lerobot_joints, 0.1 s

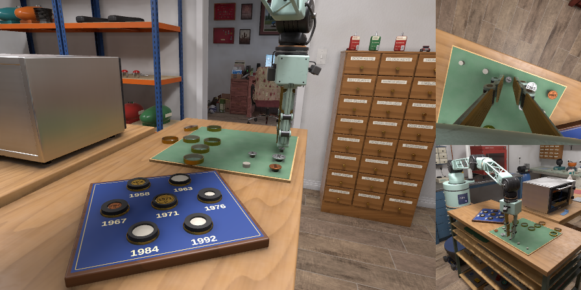R joints 10 78 29 0 74 68, 1121 -192 916, 0 0 -100, -98 -21 0, 30. Torso joints 219. Base. Camera 291 -255 1155, 90 29 -31, 32 -95 2
{"j1.pos": 10.0, "j2.pos": 77.6, "j3.pos": 28.7, "j4.pos": 0.1, "j5.pos": 73.8, "j6.pos": 67.9, "grip.pos": 17, "t1.pos": 219.1, "forward.pos": 0.0, "left.pos": 0.0, "turn_left.pos": 0.0}

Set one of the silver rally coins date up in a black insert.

{"j1.pos": 10.0, "j2.pos": 78.1, "j3.pos": 28.9, "j4.pos": 0.1, "j5.pos": 73.0, "j6.pos": 67.9, "grip.pos": 17, "t1.pos": 219.1, "forward.pos": 0.0, "left.pos": 0.0, "turn_left.pos": 0.0}
